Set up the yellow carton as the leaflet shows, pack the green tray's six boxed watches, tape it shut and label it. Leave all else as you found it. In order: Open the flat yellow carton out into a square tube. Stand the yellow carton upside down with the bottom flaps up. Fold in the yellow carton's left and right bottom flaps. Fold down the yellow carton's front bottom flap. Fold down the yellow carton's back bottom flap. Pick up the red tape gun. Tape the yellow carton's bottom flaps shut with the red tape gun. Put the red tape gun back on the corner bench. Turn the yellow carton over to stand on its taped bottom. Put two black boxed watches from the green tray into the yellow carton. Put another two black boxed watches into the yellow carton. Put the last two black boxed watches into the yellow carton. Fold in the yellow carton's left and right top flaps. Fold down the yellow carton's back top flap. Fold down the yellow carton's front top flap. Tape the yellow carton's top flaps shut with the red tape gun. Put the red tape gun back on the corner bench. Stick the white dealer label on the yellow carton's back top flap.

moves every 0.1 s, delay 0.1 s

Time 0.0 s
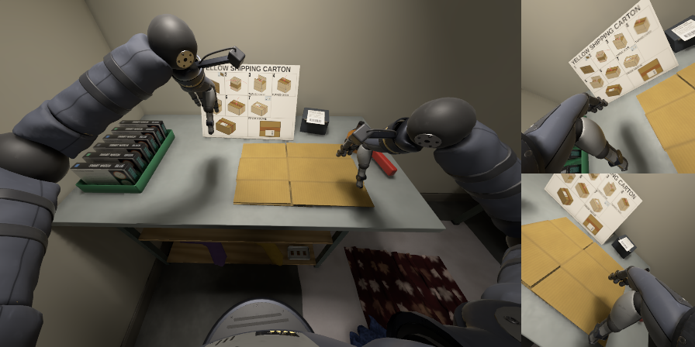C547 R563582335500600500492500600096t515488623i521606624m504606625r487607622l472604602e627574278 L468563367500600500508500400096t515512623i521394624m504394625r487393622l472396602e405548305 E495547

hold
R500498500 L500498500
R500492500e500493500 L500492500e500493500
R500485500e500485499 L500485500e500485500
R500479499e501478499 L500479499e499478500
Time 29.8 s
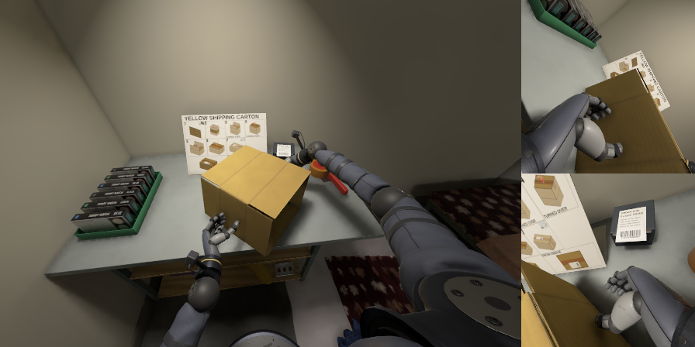C542 R520632405422559477512549586050t515514625i521579626m504580625r487580621l473582609e586587320 L474628338559500581578474443059t515491624i521416626m504416625r488415621l473413609e437635212 E481541

R496494495 L504493506
R496489496 L503487503500501499500
R497483497t499492500 L501480500497500494500
R496479495t500490500 L500476499493501488500e485498514
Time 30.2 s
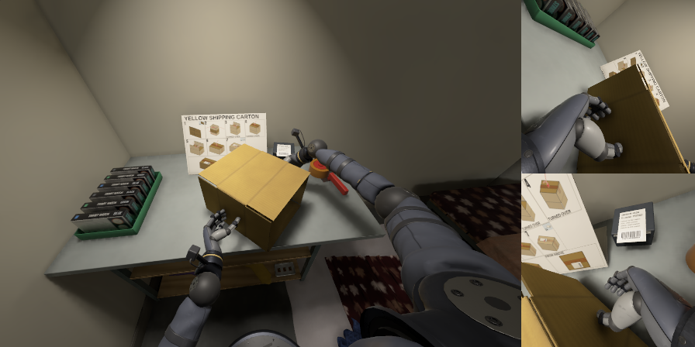C542 R519628404422559478513549586044t515521624i521579626m504580625r487580621l473582609e588586320 L475625340559501581578473444060t515491624i521416626m504415625r488415621l473413609e437635215 E481541

R496477495t500489501 L499475498490501485500e483498517
R496477495t500488501 L500477498489501484500i500499499e488498517
R496478495t500487501 L500478498489501484500
R496479494t500487501 L500478498490501485500
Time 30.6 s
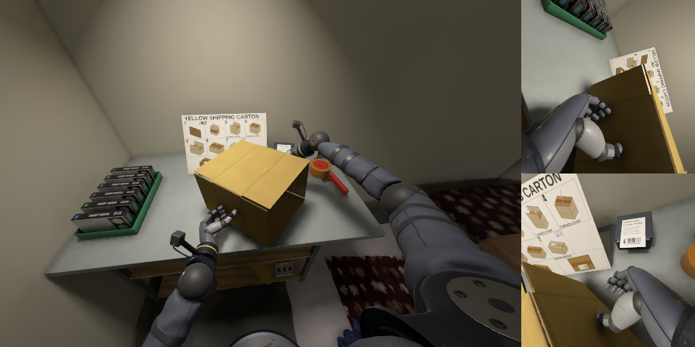C542 R519619403422559478513549586045t515519624i521579626m504580625r487580621l473582609e591583320 L474616339559500581570449450060t515491624i521416625m504415625r488415621l473413609e432635220 E481541

R496482494500500500500t500486501 L501480498490501485500
R495484494t500485501 L500482498489501484500i500500501m501502501
R495486494 L500484499489501484500e501498518
R495488494t501485500e501500499 L500486499490501484500e502498518
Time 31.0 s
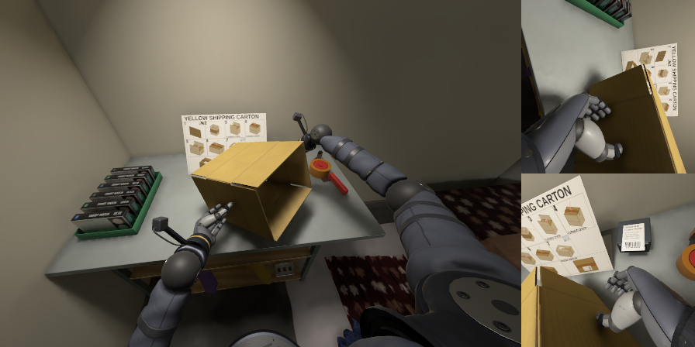C542 R518612402422559479514549586047t515518624i521579626m504580625r487580621l473582609e592580320 L473609337559501581556428459061t515491624i521415625m504415625r488415621l473413609e432634226 E481541

R495490494t501484500 L501488499490501484500
R494492494 L501490499489501484500
R494493493t500484499 L501491499489501484500
R494496493500500500500t499483499 L501493499490501484500
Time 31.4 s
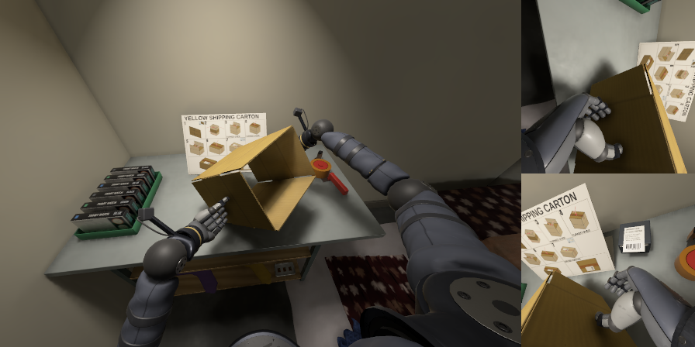C542 R518607400422559479514549586048t516517625i521579626m504580625r487580621l473582609e593579320 L472604336560501580538412473061t515491624i521415626m504415625r488415621l473413609e434634232 E481541

R494498493 L501496499490501484500t501498500
R495501493t498483500 L500498499490501485500i500500499
R495503493t498483500 L500500499489501484500m500502500e506499508
R494505493t498483500 L501502499489500484500t501498501
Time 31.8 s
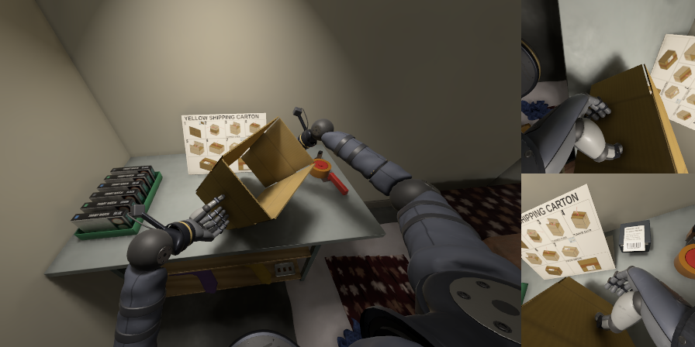C542 R518607399422559480515549586049t516515624i521579626m504580625r487580621l473582609e594579319 L471604334561501580517402487060t515491624i521416625m505415625r488415621l473413609e437633236 E481541

R494507493 L501505500489500484500
R494508493 L501507500490501484500i500500501m499502501
R494511493 L500509500489501484500
R493513493500500501500 L500511500489500485500t500499500i500501501
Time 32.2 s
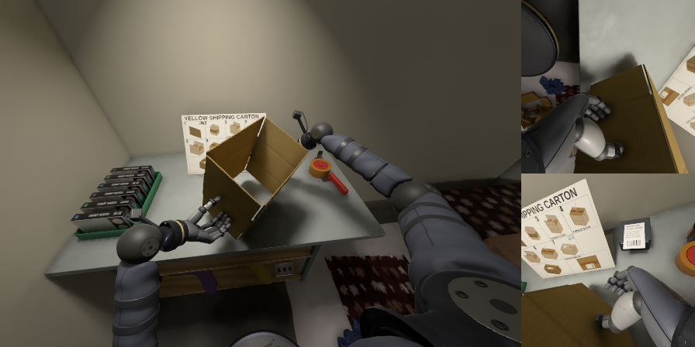C542 R517609397422559480515549586050t515515624i521579626m504580625r487580621l473582609e595580318 L470606333561500579495400504060t516491625i521415625m504416625r488415621l473413609e440633237 E481541

R494514494 L501511500492500488500t500495500i500504500m500502500
R495512494 L502510501495500492500t500489499i500507500m501503500
R495512495 L502509502497500495500t500484498i500508499m501505499
R495511496 L502509501t500488499i500506500m501503500
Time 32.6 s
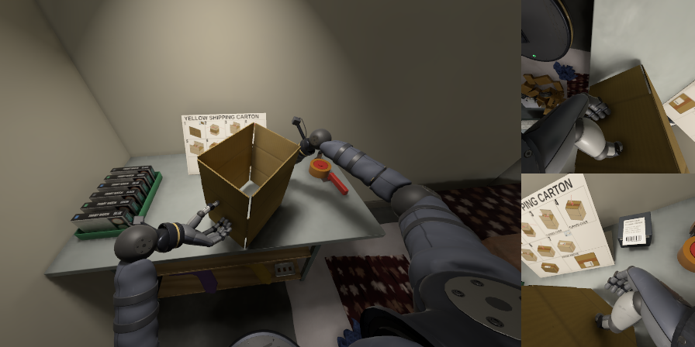C542 R517614397421559480515549586050t515515624i521579626m504580625r487580621l473582609e595582317 L470611332561500579481403515053t516486625i521418626m504418625r488415621l473413609e443634236 E481541

R498507500t499484499 L499505497t499497499i500503499m501500500
R501503505 L494501492t499504500i499500500m500497501
R504500508t499489499 L491499488t499507501i500498500
R507499509t500501500 L490500486t499509501m500499501r500503500l500502500e492502487
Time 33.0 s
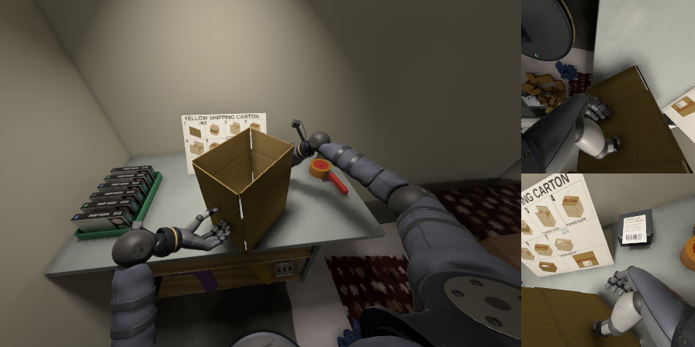C542 R517617398422558479514549586064t514501624i521579626m504580625r487580621l473582609e594583317 L468613330561500579479403516046t515480624i521421625m504418625r488415621l473413609e443634233 E481541

R505499506t501511501 L494499491t500509500i500496500m500498500r500501500l500500501
R502500502t501513501 L497500497i500497500l500499500
Rt501510500 Lt500504500r500499500l500499500
L500500500
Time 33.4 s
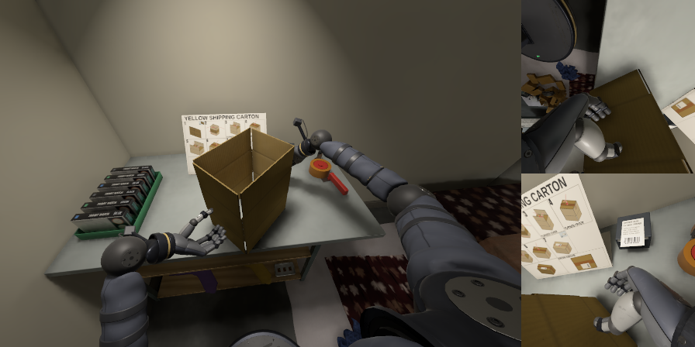C542 R519617400422559480514549586054t515511625i521579626m504580625r487580621l473582609e594583318 L466613327561500579479403516058t515490624i521417625m504416625r488416621l473413609e440635230 E481541

R500500500
R502500501t500501500 L502500502 B499500502
R503500503500501499500 L502500504 B497500505
R504499504 L501500506500501500500 B495500509
R505499505500501500500 L501500507 B493500512
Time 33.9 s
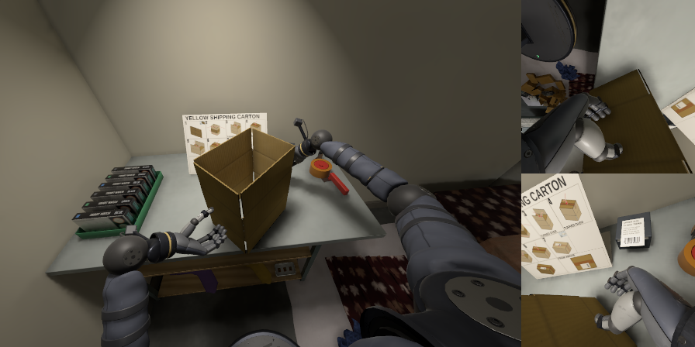C542 R520617400422559480515549586051t515514624i521579626m504580625r487580621l473582609e594583318 L466613328561500579479403516060t515491624i521416625m504416625r488416621l472413609e441635230 E481541

R507499506500502500500 L503499509500502500500 B492500514
R511500507500502500500 L505499512500503500500 B490500516
R515500508500503500500 L507500514500503500500 B489500518
R517500509500503500500 L509500515500503500500 B488500520
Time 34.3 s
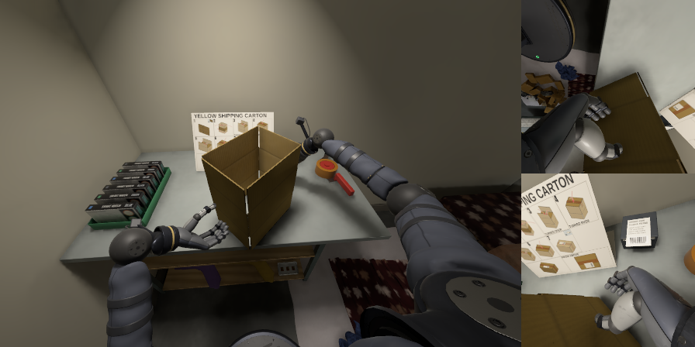C542 R523617403421559482517549586051t515514624i521579626m504580625r487580621l473582609e594582319 L468613332564500577480403516060t515491624i521416625m504416625r488416621l472413609e440634235 E481541

R519499508500504500500 L510499515500503500500 B488500521
R520500508500504500500 L510500516500504500500 B488500522
R521500507500504500500 L511500516500504501500 B489500521
R522500506500504500500 L512500515500504500500 B489500520
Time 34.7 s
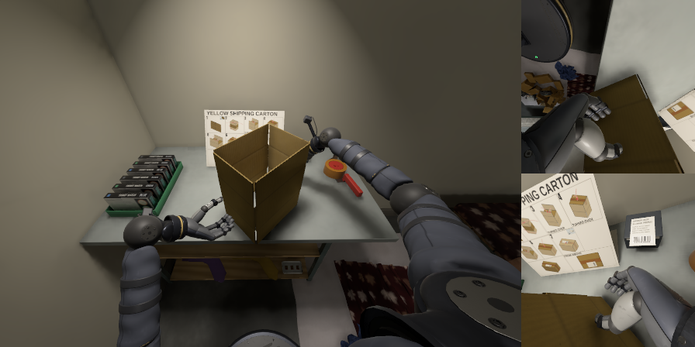C542 R530617407421559486521549584051t515514624i521579626m504580625r487580621l473582609e595581318 L472613338567500574481403517060t515491624i521416625m504416625r488416621l472413609e441632242 E481541

R522500505500504500500 L513500513500503500500 B490500519
R521500503500504500500 L513500511500503500500 B491500517
R520500502500503500500 L512500510500503500500 B493500514
R518500501500503500500 L510499509500503500500 B495500510
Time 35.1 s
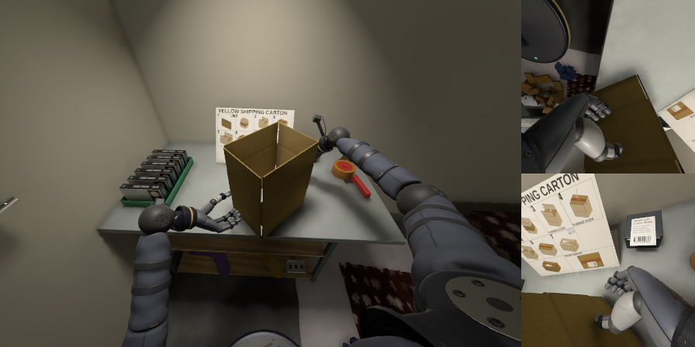C542 R540616409420559490526549583051t515514624i521579626m504580625r487580621l473582609e598580316 L478613344571500570482403518060t515491624i521416625m504416625r488416621l472413609e442630247 E481541

R516500501 L509500506500503500500 B497500507
R513500499500502500500 L508500503
R510500498500502500500 L507500502500501500500
R508500498 L505500501500501500500
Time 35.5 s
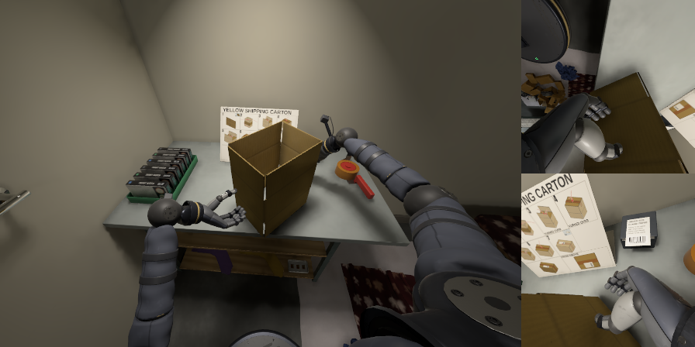C542 R546617409420559493529549582051t515514624i521579626m504580625r487580621l473582609e601580314 L482613346574500567482403519060t515491624i521416625m504416625r488416621l472413609e444629250 E481541

R505500499 L503500501
L502500500500501500500
R501500499
hold
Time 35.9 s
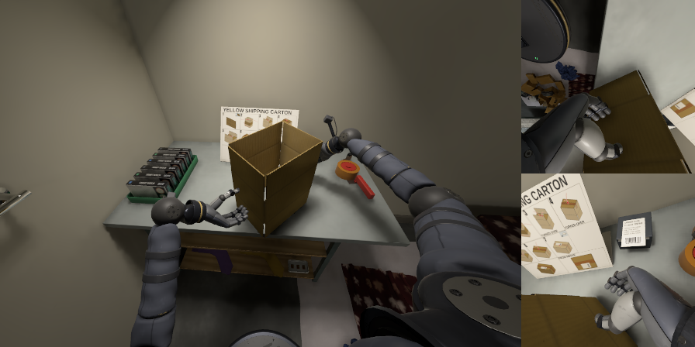C542 R549617409419559494530549582051t515514624i521579626m504580625r487580621l473582609e602579313 L483613347575500566483403519060t515491624i521416625m504416625r488416621l472413609e444629251 E481541

hold
R500499500500501500500 L500500500
hold
R501500500
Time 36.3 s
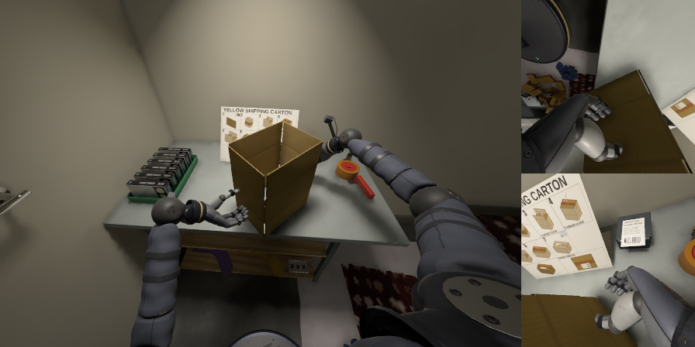C542 R549617409419559495531549582051t515514624i521579626m504580625r487580621l473582609e603579313 L484613347575500566483403519060t515491624i521416625m504416625r488416621l472413609e444629251 E481541

R500500500 Lt503498500i500497500m500499500
Lt528483500i501488499m500490501r500496501
Lt550460488i503461488m500469500r499487500l498493498
Lt552438470i505451478m500446488r497466495l494485494
Lt524428456i504461479m500445477r496450481l490471483
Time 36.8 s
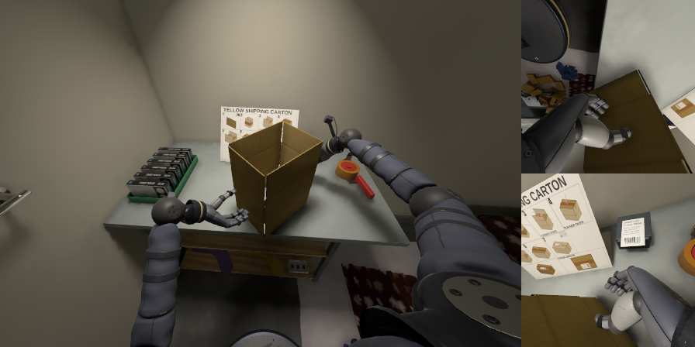C542 R549617409419559495531549582051t515514624i521579626m504580625r487580621l473582609e603579313 L484613347575500566483403519059t553468621i523391621m504396627r487407622l471410608e444629251 E481541

Lt492439459i503480486m500468482r496456477l490472480
Lt483465476i501491492m500487490
Lt487487492i501493493m500495495r499490490
Lt493496499m500496496l499497497
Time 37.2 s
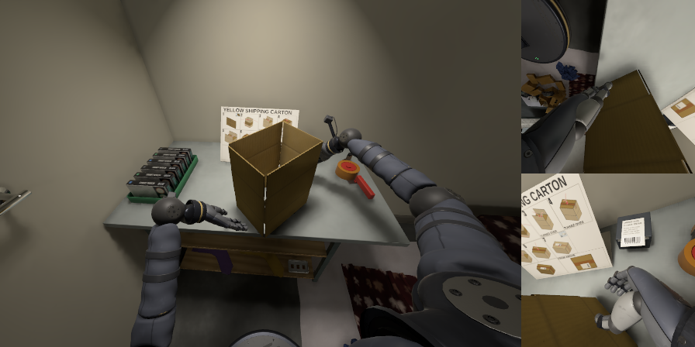C542 R549617409419559495531549582051t515514624i521579626m504580625r487580621l473582609e603579313 L484613347575500566483403519027t560399575i526360601m504352607r483358600l461379588e444629251 E481541

R500495501500500499500t500492500i500508500m500508500r500508500l500508500 L497497500504504502500m500496496l500498497e486499502
R502485503499499496500t500484500i500516500m500516500r500516500l500511498 L491491499512513507500l500498497e458493506
R502477504498498494500t500481500i500518500m500518500r500519500l500513496 L485487499519520512500l500501500e437486508
R502474504498498493500r500512500l500509496 L482486498522522513500t501500499l500501501e432479509
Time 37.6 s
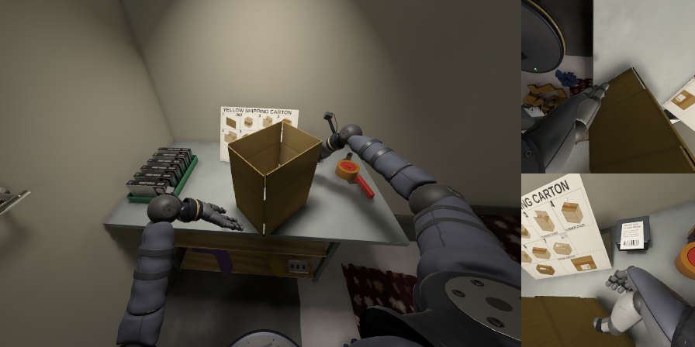C542 R550613410422562494532549581072t515504625i521591626m504590625r487591622l473590609e602578314 L481611346582498557491401510030t556396575i527356597m504347602r483355597l461379587e436628252 E481541

R502474504498499492500r500506500l500507497 L482486497522522513500l499498497e443477507
R503474504498499492500m500502500l499506497 L484486497522522513500t499500500e461479507
R503474504499499493500l499505498 L486486497522522513500t499500500
R503475504498499493500 L486487496522522513500
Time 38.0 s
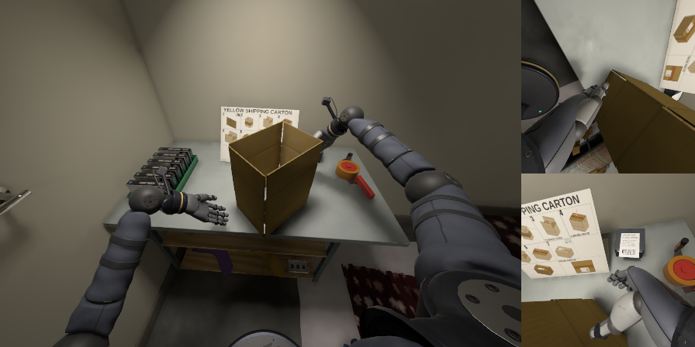C542 R551602411429570490535547581090t515494624i521599626m504599625r487600622l473595607e599572318 L475605344596501527508403477029t556396574i527356597m504347602r483355597l461380588e413619256 E481541

R503474504498498493500 L486488496522521513500
R501474503498498492500 L486488496522521513500
R502474502498499492500 L487488496521522513500
R501474501498499492500 L489488496521522513500
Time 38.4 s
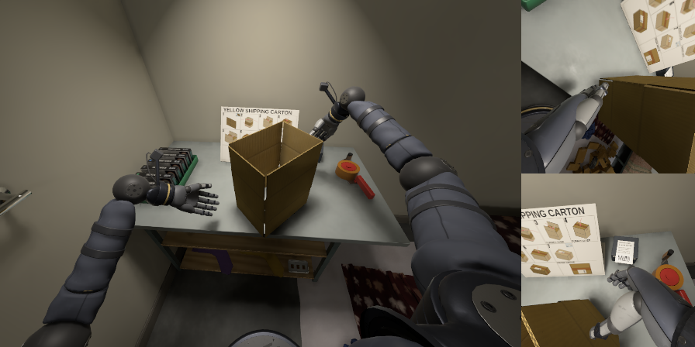C542 R553592412437577487539546580090t515494624i521599626m504599625r487600622l472599605e595565323 L469600342599516499512418444029t555396574i527356597m504347602r483355597l460379588e406612259 E481541

R501474500498499491500 L490488496522522513500
R500474499498499491500 L491489496522522513500
R500474498498499491500 L491489497521522513500
R498474497498499490500 L492489497521522514500
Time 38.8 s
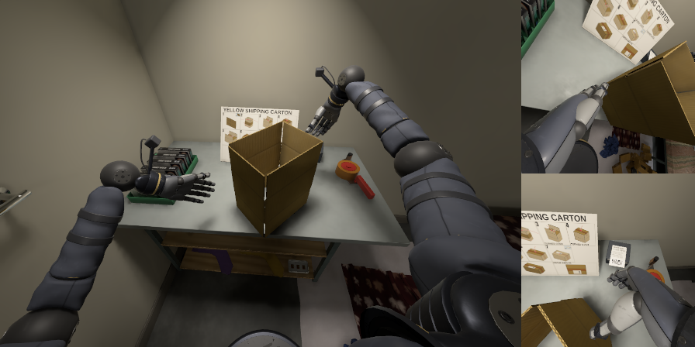C542 R553581412447583483544543579090t515494624i521599626m504599625r487600622l472599605e590557326 L465597339590538476503442419030t555396574i527356597m504347602r483355597l460379588e401606263 E481541

R496475495498499489500 L493490497521522514500
R491477492498500488500 L495490497521523513500l500501501
R487481489499501488500 L496490497521523513500l500498497
R482488487500502488500 L497490498521522513500
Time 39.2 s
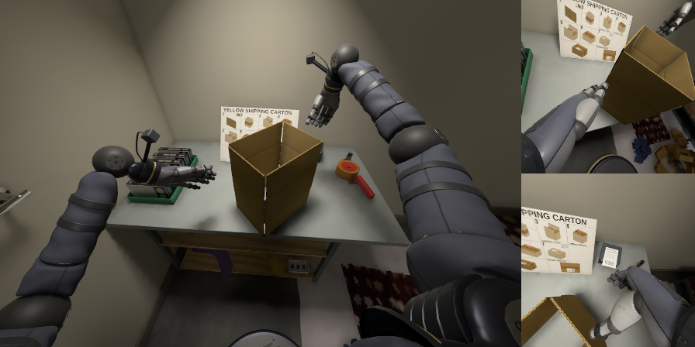C542 R551571410462590481550538578090t515494624i521599626m504599625r487600622l472599605e584549329 L461593338570563465482468407030t555396574i527356597m504347602r483355597l461380589e399599267 E481541

R479495488500503489500 L497491498521522513500
R476500490501503490500 L498492498521523513500
R476504492501503492500 L498493499521523513500
R475508493502504493500 L499493499521522513500
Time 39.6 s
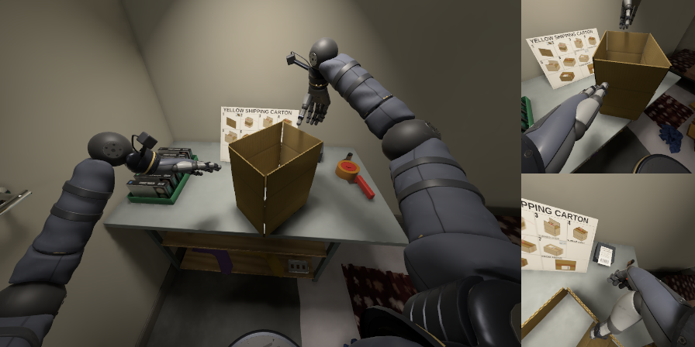C542 R543569405476596483559528576090t515494624i521599626m504599625r487600622l472599605e580547331 L459590337544584469456491411030t555396574i527356597m504347602r483355597l461379588e397594271 E481541

R476509495502504493500 L501493499520522513500
R476509497502504494500 L502493500520522514500
R476509499502505494500 L502494501521522514500
R476510500501505494500 L502495501521522513500
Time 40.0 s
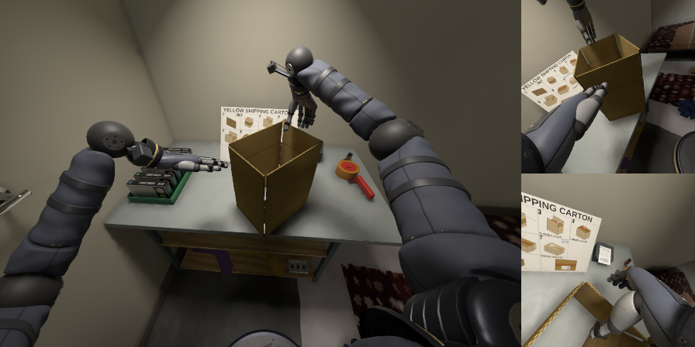C542 R533573404484598487566520573090t515494624i521599626m504599625r487600622l472599605e574548333 L458588338519597487429504429030t555396574i527356597m504347602r483355597l461379588e397589274 E481541

R480508500501504495500 L501496500517518510500
R490504500 L500498500509510505500
R498501500
L501500500
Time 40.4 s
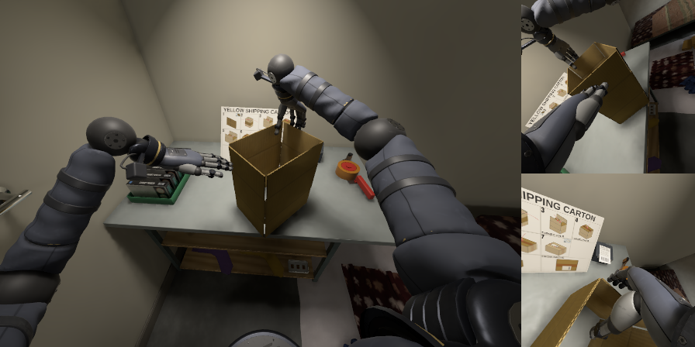C542 R527576404489599489570515570090t515494624i521599626m504599625r487600622l472599605e567548334 L459587339506600504415507447030t555396574i527356597m504347602r483355597l461379588e397587275 E481541

hold
hold
R492497491 L509498506
R485495482e504495498 L519498512
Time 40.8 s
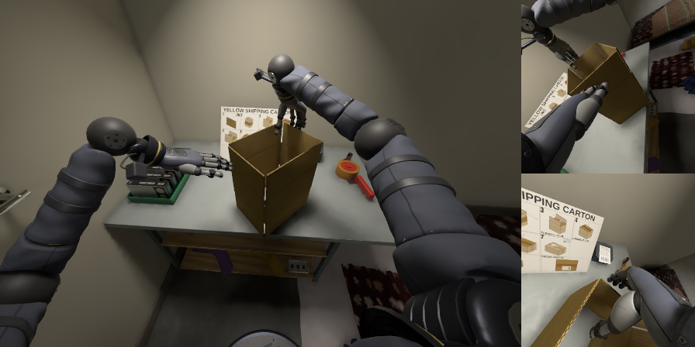C542 R526576404489599489570516570090t515494624i521599626m504599625r487600622l472599605e567548334 L459587339506600504416507447030t555396574i527356597m504347602r483355597l461379588e397587275 E481541

R481497479e503489498 L523502516
R480501480e501487498 L520508516
R477505481i500498500e497488499 L517514515
R475509481e496489499 L515520514500500501500l500501501
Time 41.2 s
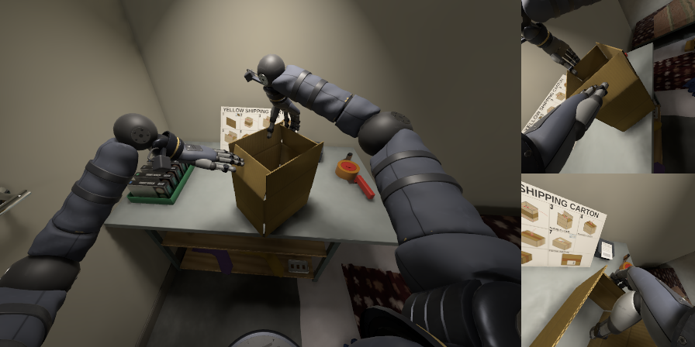C542 R518575395489599489570515570094t515494624i521603625m504601625r487600622l472599605e567544334 L467588345507600504416508447030t555396574i527356597m504347602r483355597l461379588e402586280 E481541

R476514482i500494501m500497500e496490499 L513525511l499498497
R480519484e496496500 L509526508
R483524487501500500500i500493502m500496501e496503501 L505525505m499502503
R485527489502500498500i500493502m500496501e495511502 L501521502
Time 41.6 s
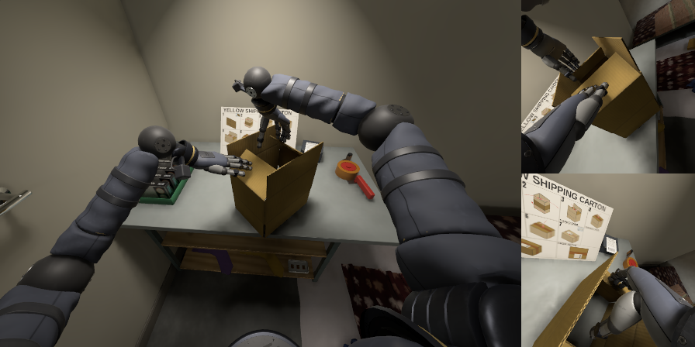C542 R510581389489599490570515570093t515494624i521602624m504602625r487600622l472599605e566541334 L472597350507600505416509447032t555396574i527356597m504343597r483355597l460380588e407589281 E481541

R487530491505499495500m500495501e492513503 L499515500
R489530493507499492500 L499509500m500506508r500501501
R493525496506500494500 L498504500m500507509
R496518498503500497500 L500495498500499501500m500508509r500500501
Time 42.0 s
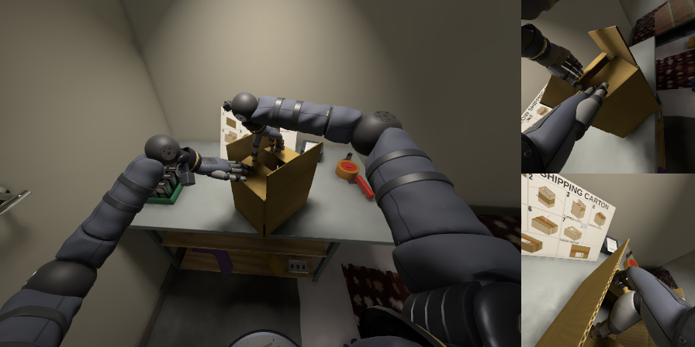C542 R506592386498600499571502571089t515494624i521596626m504600625r487600622l472599605e563544335 L473602350507600505416508447031t555396574i527356597m504344599r483355597l460379588e407592280 E481541

R498511499i500502499m500496500 L508484490504494498500m500504505
Ri500503499 L517474481509489496500m500500499
L522470476512486495500m500497497
Ri500502500 L525469475512486495500
